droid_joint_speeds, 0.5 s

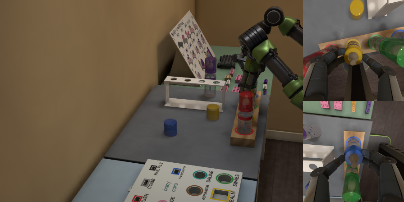R joints 7 -15 140 11 -86 166, 388 -237 152, -1 1 -100, -98 -17 0, 36, tips 0 -27 145, 12 26 146, -12 26 146. L joints -33 1 123 36 -102 119, 384 -43 151, 12 -2 -99, -27 -96 -2, 36, tips 0 27 145, 12 -26 146, -12 -26 146. Torso joints 644. Base. Camera 285 1402 831, 28 -85 -45, -96 -29 -5

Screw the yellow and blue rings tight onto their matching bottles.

[0.30, 0.18, -0.15, 0.97, -0.63, -1.36, 0.83, 0.000, 0.000, 0.000, 0.000, 0.000, 0.000, 0.000, 0.000, 0.000, -0.15, -0.12, 0.20, -0.53, 0.50, 0.90, 0.83, 0.000, 0.000, 0.000, 0.000, 0.000, 0.000, 0.000, 0.000, 0.000, 0.001, 0.000, 0.000, 0.000]
